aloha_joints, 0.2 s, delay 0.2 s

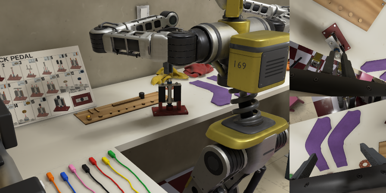R joints 101 78 -79 132 -74 105 -124, 299 -291 1052, 0 0 -100, 0 100 0, 110. L joints 90 27 -80 123 96 -99 -70, 314 56 1007, 0 0 -100, 24 -97 0, 18. Torso joints 411. Base. Camera -619 805 1347, 78 -52 -36, -57 -82 -3
[1.578, 0.474, -1.391, 2.142, 1.674, -1.721, -1.223, 0.16, 1.755, 1.366, -1.373, 2.299, -1.284, 1.824, -2.168, 1.00, 0.411, 0.000, 0.000, 0.000]

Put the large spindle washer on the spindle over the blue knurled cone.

[1.561, 0.474, -1.401, 2.167, 1.661, -1.712, -1.200, 0.14, 1.755, 1.366, -1.373, 2.299, -1.284, 1.824, -2.168, 1.00, 0.411, 0.000, 0.000, 0.000]
